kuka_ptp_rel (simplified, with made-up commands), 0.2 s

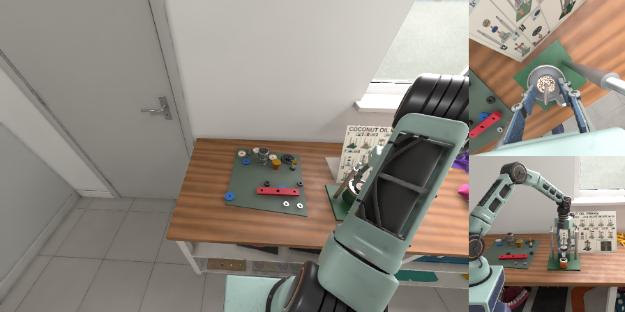R joints 33 47 -12 82 11 52 -22, 470 -379 125, 0 0 -100, -44 -90 0, 54. Torso joints 399. Base. Camera 1 140 738, 70 4 -71, 6 -100 0

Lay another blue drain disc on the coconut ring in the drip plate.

PTP_REL {A1 0.63, A2 -3.30, A3 -0.10, A4 5.61, A5 -0.18, A6 -2.32, A7 -1.41}
